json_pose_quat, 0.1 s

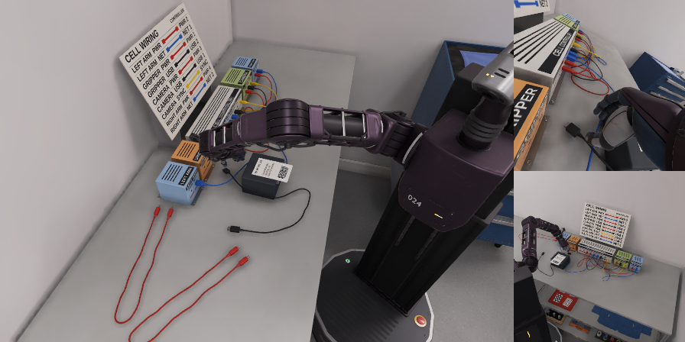R 303 -540 78, 0 -18 -98, -99 -10 2, 30, tips 13 18 104, 20 61 105, 6 60 105, -8 34 55, -18 33 50. Base. Camera 743 69 831, -46 -50 -73, -74 68 0
{"arm": {"position": [0.303, -0.540, 0.078], "rotation": [0.069, 0.741, -0.666, 0.060], "gripper": 0.030, "thumb": [0.013, 0.018, 0.104], "index": [0.020, 0.061, 0.105], "middle": [0.006, 0.060, 0.105], "ring": [-0.008, 0.034, 0.055], "little": [-0.018, 0.033, 0.050]}, "base": [0.000, 0.000, 0.000]}

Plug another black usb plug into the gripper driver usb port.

{"arm": {"position": [0.304, -0.539, 0.068], "rotation": [0.050, 0.720, -0.691, 0.051], "thumb": [0.013, 0.018, 0.105]}}
